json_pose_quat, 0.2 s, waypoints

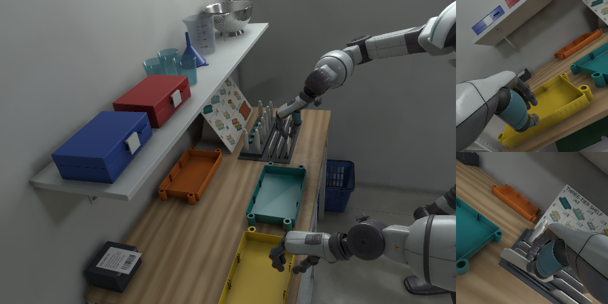R 662 -286 105, 0 0 -100, 97 -25 0, 0, tips 21 48 153, 33 67 154, 10 67 153. L 774 357 89, 32 -11 -94, -89 32 -34, 20, tips 21 -38 153, 34 -78 155, 9 -79 155. Base. Camera 870 963 883, 4 -83 -55, -99 3 -12
{"right": {"position": [0.662, -0.286, 0.105], "rotation": [0.001, -0.790, -0.613, 0.000], "gripper": 0.000, "thumb": [0.021, 0.048, 0.153], "index": [0.033, 0.067, 0.154], "middle": [0.010, 0.067, 0.153]}, "left": {"position": [0.774, 0.357, 0.089], "rotation": [0.101, -0.568, 0.805, -0.139], "gripper": 0.020, "thumb": [0.021, -0.038, 0.153], "index": [0.034, -0.078, 0.155], "middle": [0.009, -0.079, 0.155]}, "base": [0.000, 0.000, 0.000]}

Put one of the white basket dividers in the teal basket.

{"right": {"position": [0.667, -0.247, 0.115], "rotation": [0.003, -0.740, -0.673, -0.005], "thumb": [0.023, 0.066, 0.146], "index": [0.032, 0.059, 0.151], "middle": [0.009, 0.060, 0.150]}, "left": {"index": [0.034, -0.078, 0.154], "middle": [0.009, -0.078, 0.155]}}
